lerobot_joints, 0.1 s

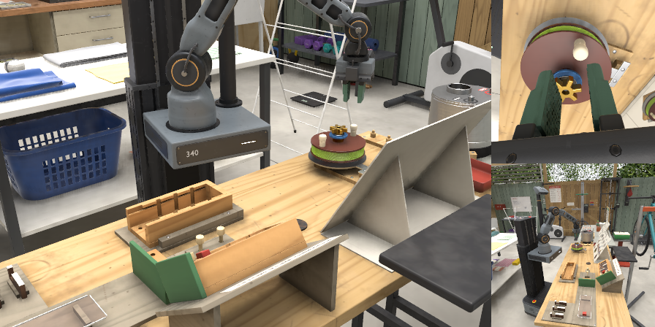R joints -57 23 101 0 55 105, 307 384 181, 1 1 -100, 73 68 1, 27. Torso joints 499. Base. Camera 1476 -487 630, -83 38 -41, 43 90 -2
{"j1.pos": -57.3, "j2.pos": 23.1, "j3.pos": 101.0, "j4.pos": 0.0, "j5.pos": 55.2, "j6.pos": 104.5, "grip.pos": 29, "t1.pos": 499.3, "forward.pos": 0.0, "left.pos": 0.0, "turn_left.pos": 0.0}

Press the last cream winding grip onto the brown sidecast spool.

{"j1.pos": -60.3, "j2.pos": 18.9, "j3.pos": 101.3, "j4.pos": 0.0, "j5.pos": 59.4, "j6.pos": 107.5, "grip.pos": 64, "t1.pos": 499.2, "forward.pos": 0.2, "left.pos": 0.0, "turn_left.pos": 0.0}
